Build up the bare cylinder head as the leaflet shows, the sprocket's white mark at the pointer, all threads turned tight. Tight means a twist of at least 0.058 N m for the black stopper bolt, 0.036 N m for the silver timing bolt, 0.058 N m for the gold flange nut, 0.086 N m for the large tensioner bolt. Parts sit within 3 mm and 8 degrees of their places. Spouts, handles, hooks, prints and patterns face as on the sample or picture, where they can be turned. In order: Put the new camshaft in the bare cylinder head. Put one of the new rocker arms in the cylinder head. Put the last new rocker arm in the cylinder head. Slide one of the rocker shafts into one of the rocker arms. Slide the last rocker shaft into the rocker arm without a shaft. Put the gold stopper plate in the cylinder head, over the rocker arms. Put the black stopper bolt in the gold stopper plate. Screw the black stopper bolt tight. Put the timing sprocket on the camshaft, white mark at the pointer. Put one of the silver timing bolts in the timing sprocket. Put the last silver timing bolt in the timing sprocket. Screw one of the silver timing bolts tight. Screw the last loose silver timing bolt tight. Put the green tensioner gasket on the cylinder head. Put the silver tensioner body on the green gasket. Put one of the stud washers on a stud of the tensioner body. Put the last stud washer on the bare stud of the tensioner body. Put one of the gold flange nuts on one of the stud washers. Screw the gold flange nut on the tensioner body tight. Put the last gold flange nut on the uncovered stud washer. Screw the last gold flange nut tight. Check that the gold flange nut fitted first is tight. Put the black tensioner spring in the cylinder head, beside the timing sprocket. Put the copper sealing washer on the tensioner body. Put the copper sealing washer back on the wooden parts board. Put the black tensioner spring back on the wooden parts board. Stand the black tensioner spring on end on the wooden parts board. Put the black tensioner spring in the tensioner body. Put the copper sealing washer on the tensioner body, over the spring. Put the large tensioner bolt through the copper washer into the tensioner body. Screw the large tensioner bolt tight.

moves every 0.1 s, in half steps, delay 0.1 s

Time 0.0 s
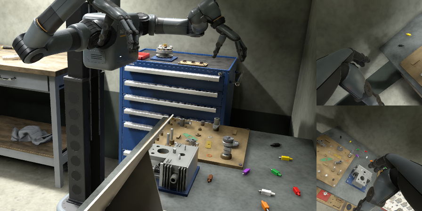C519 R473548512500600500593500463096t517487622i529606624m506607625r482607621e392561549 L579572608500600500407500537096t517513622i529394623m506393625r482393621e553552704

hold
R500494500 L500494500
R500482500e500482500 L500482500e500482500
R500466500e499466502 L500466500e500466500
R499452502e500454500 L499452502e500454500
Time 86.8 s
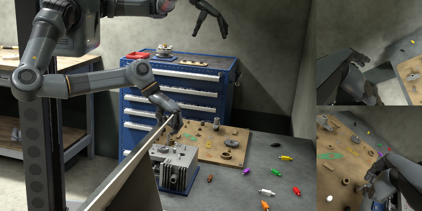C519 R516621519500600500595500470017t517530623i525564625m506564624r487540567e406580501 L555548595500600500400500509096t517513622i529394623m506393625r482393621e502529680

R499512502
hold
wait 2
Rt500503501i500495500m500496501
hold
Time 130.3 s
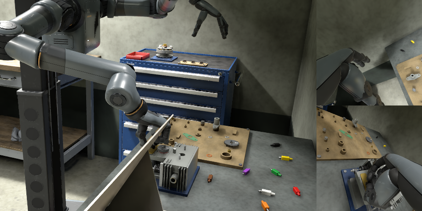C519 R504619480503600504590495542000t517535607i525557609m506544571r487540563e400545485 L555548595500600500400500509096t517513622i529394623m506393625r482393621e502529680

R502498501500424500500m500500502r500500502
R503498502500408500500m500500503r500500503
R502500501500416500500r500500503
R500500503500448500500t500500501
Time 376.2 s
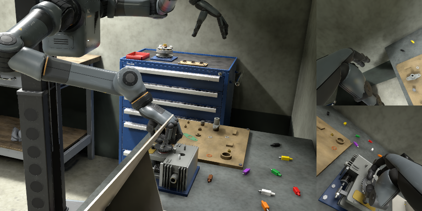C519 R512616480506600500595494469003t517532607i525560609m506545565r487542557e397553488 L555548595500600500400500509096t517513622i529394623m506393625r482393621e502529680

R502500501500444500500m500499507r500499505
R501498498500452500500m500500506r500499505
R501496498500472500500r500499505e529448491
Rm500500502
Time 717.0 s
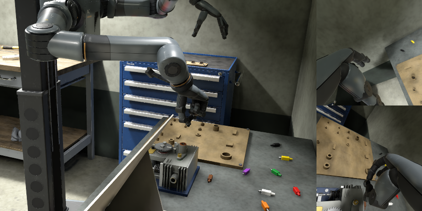C519 R530602487502600495572502569001t517533608i525557609m506545563r486543556e426545483 L555548595500600500400500509096t517513622i529394623m506393625r482393621e502529680

R481516430500496503500
R488518455
R495516477499498502500
R497510493
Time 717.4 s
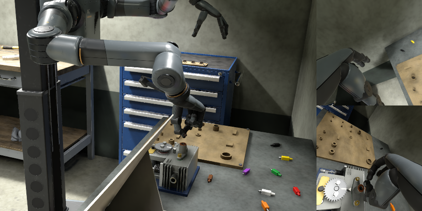C519 R526605474501600496570502571001t517533608i525557609m506545563r486543556e428547484 L555548595500600500400500509096t517513622i529394623m506393625r482393621e502529680

hold
hold
hold
R500502500496500499500
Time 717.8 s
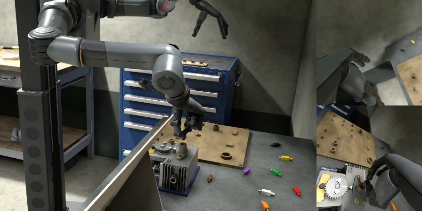C519 R526606474500600496570503572001t517533608i525557609m506545563r486543556e428547484 L555548596500600500400500509096t517513622i529394623m506393625r482393621e502529680

R502506501493502500500e500492497
R502510501494502501500
R500510503494500501500
R499512502
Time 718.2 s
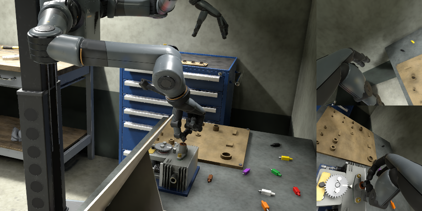C519 R526607473500600492570506571001t517533608i525557609m506545563r486543556e428546484 L555548595500600500400500509096t517513622i529394623m506393625r482393621e502528680

R500510500
R500508500
R500506500
hold
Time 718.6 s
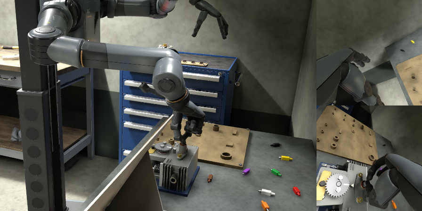C519 R526609473500600491570507571001t517533608i525557609m506545563r486543556e428547484 L555548595500600500400500509096t517513622i529394623m506393625r482393621e502529680

Rt502507496i500494498
hold
hold
R500502497500542500500t502509495i499494497
R498502496500582500500
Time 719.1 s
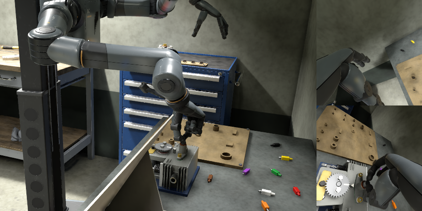C519 R526609473499600491573507568001t517533608i525557609m506545563r486543556e428547484 L555548596500600500400500509096t517513622i529394623m506393625r482393621e502529680

R498502496500592500500
R498502499501588498500i499493496e463484496
R499502502501590498500e465544507
R497502500501596498500e478572514
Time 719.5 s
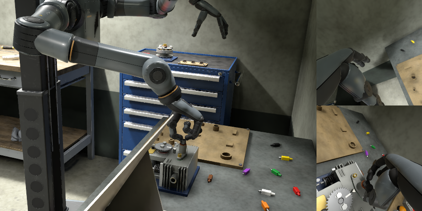C519 R526610473493600493599507509001t517533608i525557609m506545563r486543556e419541482 L555548596500600500400500509096t517513622i529394623m506393625r482393621e502528680

R498502499500600500500
R498500499498602499500
R497500500498602499500
R498500499500602500500t502508496i499493497
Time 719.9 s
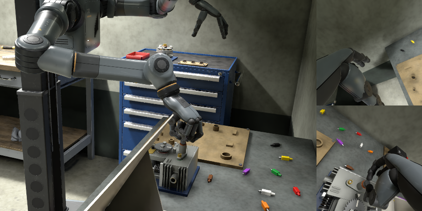C519 R525610472491600499580507441001t517533608i525557609m506545563r486543556e418554485 L555548596500600500400500509096t517513622i529394623m506393625r482393621e502528680

R498500499500574500500t501504499i500497499
Rt501500500i500501500
Rt500499500i500502500
R500498500498496499500t500498500i500503500
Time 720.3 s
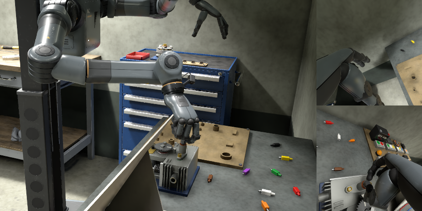C519 R525610473491600503549507413002t517533608i525557609m506545563r486543556e425561488 L555548596500600500400500509096t517513622i529394623m506393625r482393621e502528680

R502500501498466489500t500497500i500503500
R500504503495426477500i500504500m500499503r500499503
R498504503496400478500m500500506r500499505
R498502503501394488500m500499505r500499505e455426478
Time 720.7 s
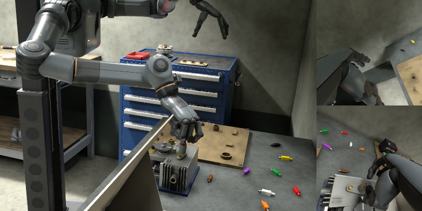C519 R525610473501600499577499436006t517530608i525561609m506544565r487542558e417558487 L555549596500600500400500509096t517513622i529394623m506393625r482393621e502528680

R503498500501404496500m500500505r500499505
R504498498500418497500m500500505r500499504
R504498498501426498500r500499504
R504496498500430500500m500500503
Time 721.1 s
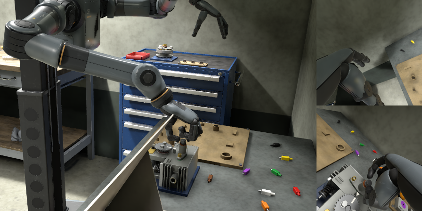C519 R525611473504600501600496498007t517529608i525563609m506544572r487541564e412544483 L555548595500600500400500509096t517513622i529394623m506393625r482393621e502529680

R503494500500428500500t501501500
R500498503501428498500r500500501
R502498504501450498500m500500501
R500500503500478500500
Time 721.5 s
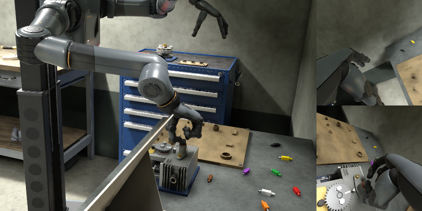C519 R526610473504600503588495547006t517530608i525563609m506544574r487540566e420547483 L555548595500600500400500509096t517513622i529394623m506393625r482393621e502529680

hold
hold
hold
hold
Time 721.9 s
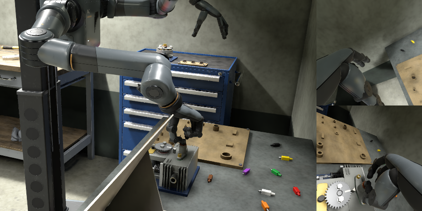C519 R526610474503600503586496551006t517530608i525563609m506544575r487540567e422549484 L555548596500600500400500509096t517513622i529394623m506393625r482393621e502529680

hold
hold
R500500500
hold
hold
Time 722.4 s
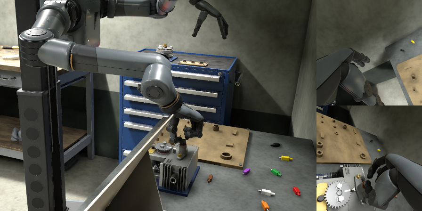C519 R526610473503600503586496550006t517530608i525563609m506544575r487540567e422549484 L555548595500600500400500509096t517513622i529394623m506393625r482393621e502529680

hold
R500504500500458500500t500504500i500495500
R499506502500422500500
R502504504500440500500t500504500i500499500
Rt500499499i500499499
